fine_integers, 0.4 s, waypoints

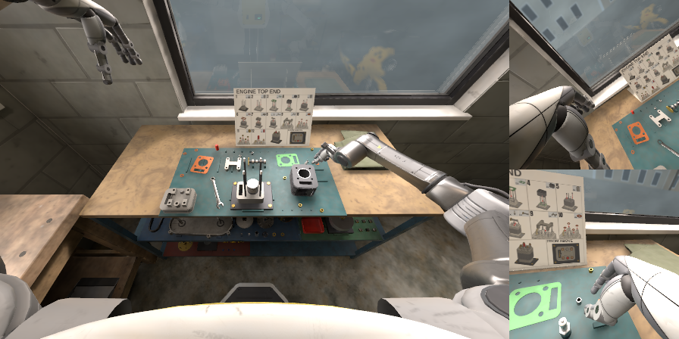R 710 -301 52, 21 42 -88, 87 -49 -3, 12, tips 15 31 134, 17 70 135, 7 47 80, -11 43 71. L 593 322 506, 0 0 -100, -100 0 0, 104, tips 9 10 133, 25 -112 135, 6 -113 135, -11 -113 131. Base. Head 0 50. Camera 133 0 666, 64 0 -77, 0 -100 0
70960,-30134,5223,-24328,-14131,-5876,1155,1534,3093,13404,1660,7025,13511,676,4711,8041,-1083,4295,7127,59253,32183,50560,22199,-22203,-17,10370,877,991,13309,2491,-11246,13485,648,-11256,13531,-1139,-11329,13127,0,0,0,-15,8730

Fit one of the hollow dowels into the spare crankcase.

72486,-27727,2210,-24259,-14178,-5820,1180,1515,3079,13405,1649,7072,13487,663,4707,8011,-1085,4295,7138,59278,32204,50542,22198,-22202,-10,10370,877,991,13309,2491,-11246,13485,648,-11256,13531,-1139,-11329,13127,1,5,-5,-12,8730
